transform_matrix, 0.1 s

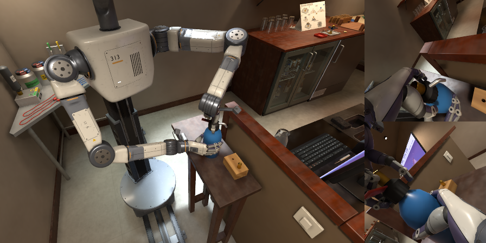R 420 230 109, 0 100 -8, 100 0 0, 90, tips 15 -3 125, 21 104 124, 4 99 126, -12 100 122, -28 105 101. L 422 227 208, 1 0 -100, 54 -84 0, 70, tips 19 -4 124, 24 -90 125, 5 -88 125, -10 -42 58, -22 -40 53. Base. Camera 812 -323 820, -56 50 -66, 68 73 -3
right matrix: 0.000 1.000 0.004 0.420 0.084 -0.004 0.996 0.230 0.996 0.000 -0.084 0.109; gripper: 0.090; thumb: 0.015 -0.003 0.125; index: 0.021 0.104 0.124; middle: 0.004 0.099 0.126; ring: -0.012 0.100 0.122; little: -0.028 0.105 0.101
left matrix: 0.845 0.535 0.005 0.422 0.535 -0.845 0.003 0.227 0.006 0.000 -1.000 0.208; gripper: 0.070; thumb: 0.019 -0.004 0.124; index: 0.024 -0.090 0.125; middle: 0.005 -0.088 0.125; ring: -0.010 -0.042 0.058; little: -0.022 -0.040 0.053
base: 0.000 0.000 0.000

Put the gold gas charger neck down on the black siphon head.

right matrix: 0.001 1.000 0.000 0.419 0.087 0.000 0.996 0.231 0.996 -0.001 -0.087 0.108; gripper: 0.074; thumb: 0.013 0.033 0.126; index: 0.022 0.085 0.128; middle: 0.005 0.084 0.126; ring: -0.012 0.091 0.124
left matrix: 0.845 0.534 0.005 0.422 0.534 -0.845 0.003 0.227 0.006 0.000 -1.000 0.210; gripper: 0.071; thumb: 0.017 -0.003 0.124; index: 0.024 -0.090 0.126; middle: 0.006 -0.090 0.125; ring: -0.010 -0.041 0.062; little: -0.021 -0.040 0.058
